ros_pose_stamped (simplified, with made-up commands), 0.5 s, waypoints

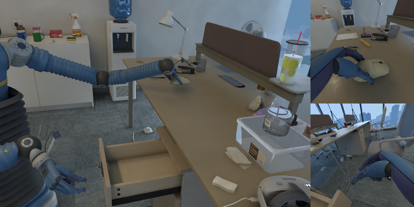R 822 -99 730, 61 53 -59, 66 -75 0, 19, tips 16 17 144, 15 66 142, 6 35 80, -9 32 71. L 765 877 814, 38 54 -75, 82 -57 0, 62, tips 14 -7 145, 24 -82 142, 6 -86 143, -8 -34 59. Camera 1346 -574 1379, -41 80 -43, 88 47 4
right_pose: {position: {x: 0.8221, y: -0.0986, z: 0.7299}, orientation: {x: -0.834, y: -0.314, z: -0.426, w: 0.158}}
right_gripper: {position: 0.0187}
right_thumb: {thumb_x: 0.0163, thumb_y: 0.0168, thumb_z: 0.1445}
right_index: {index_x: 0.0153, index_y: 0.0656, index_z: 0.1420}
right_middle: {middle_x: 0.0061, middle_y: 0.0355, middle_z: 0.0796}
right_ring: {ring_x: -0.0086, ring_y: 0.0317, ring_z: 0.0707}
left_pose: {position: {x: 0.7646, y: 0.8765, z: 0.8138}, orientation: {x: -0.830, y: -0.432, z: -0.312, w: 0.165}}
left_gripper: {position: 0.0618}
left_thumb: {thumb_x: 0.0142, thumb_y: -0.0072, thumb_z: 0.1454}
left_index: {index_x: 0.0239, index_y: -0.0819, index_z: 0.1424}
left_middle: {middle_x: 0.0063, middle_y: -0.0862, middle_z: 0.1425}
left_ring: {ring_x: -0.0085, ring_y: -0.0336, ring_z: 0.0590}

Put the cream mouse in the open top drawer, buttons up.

right_pose: {position: {x: 0.8220, y: -0.0985, z: 0.7297}, orientation: {x: -0.834, y: -0.314, z: -0.425, w: 0.158}}
right_gripper: {position: 0.0170}
right_thumb: {thumb_x: 0.0151, thumb_y: 0.0182, thumb_z: 0.1444}
right_index: {index_x: 0.0153, index_y: 0.0653, index_z: 0.1419}
right_middle: {middle_x: 0.0062, middle_y: 0.0346, middle_z: 0.0800}
right_ring: {ring_x: -0.0086, ring_y: 0.0317, ring_z: 0.0708}
left_pose: {position: {x: 0.7854, y: 0.7706, z: 0.8139}, orientation: {x: -0.898, y: -0.268, z: -0.334, w: 0.100}}
left_gripper: {position: 0.0472}
left_thumb: {thumb_x: 0.0172, thumb_y: -0.0412, thumb_z: 0.1454}
left_index: {index_x: 0.0217, index_y: -0.0594, index_z: 0.1374}
left_middle: {middle_x: 0.0056, middle_y: -0.0628, middle_z: 0.1362}
left_ring: {ring_x: -0.0089, ring_y: -0.0346, ring_z: 0.0578}
